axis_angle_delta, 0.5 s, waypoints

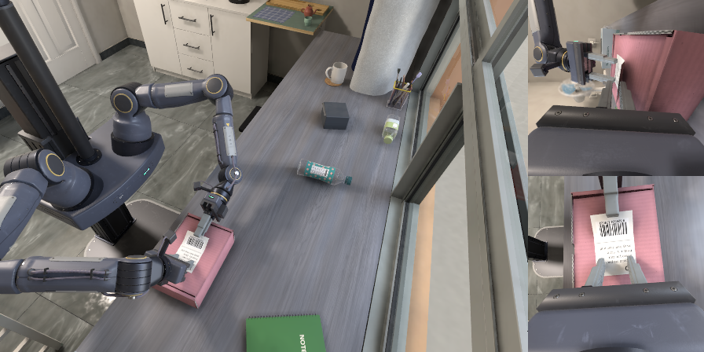R 532 -206 85, -1 58 -82, 100 3 1, 39. L 531 -113 91, 2 -98 -21, 0 21 -98, 12. Base. Camera 873 -464 891, -24 62 -75, 91 40 4

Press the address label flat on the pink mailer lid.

right position: 0.0 0.0 -0.3; rotation: 0.09 0.86 -0.50 0.9; gripper: 4.0
left position: 0.0 -0.1 0.3; rotation: -0.98 0.12 -0.16 0.5
base: 0.0 0.0 0.0
